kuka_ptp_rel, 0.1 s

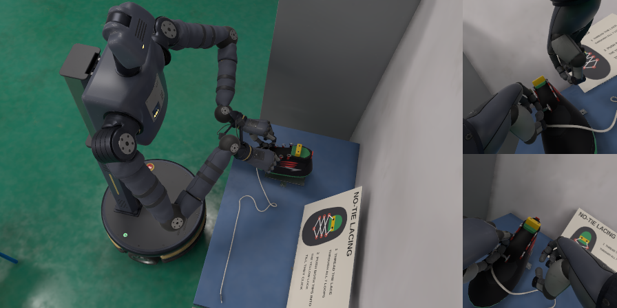R joints 33 18 -55 112 1 -80 61, 524 1 135, 20 16 -97, 98 4 21, 4, tips 17 33 107, 18 61 108, 7 43 74, -10 40 66, -21 39 60. L joints 47 43 -95 115 -36 -69 108, 521 94 111, 63 -17 -76, -77 3 -64, 0, tips 17 -39 106, 19 -54 108, 7 -45 63, -10 -42 56, -22 -42 51. Torso joints 758. Base. Camera 519 -818 1637, -8 48 -87, 97 23 4

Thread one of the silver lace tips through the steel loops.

R: PTP_REL {A1 -0.09, A2 -1.37, A3 -0.53, A4 -1.07, A5 -1.21, A6 0.38, A7 0.62}
L: PTP_REL {A1 -0.07, A2 -0.65, A3 0.13, A4 -0.20, A5 0.17, A6 -0.33, A7 -0.36}
L: GRIP(0.1)
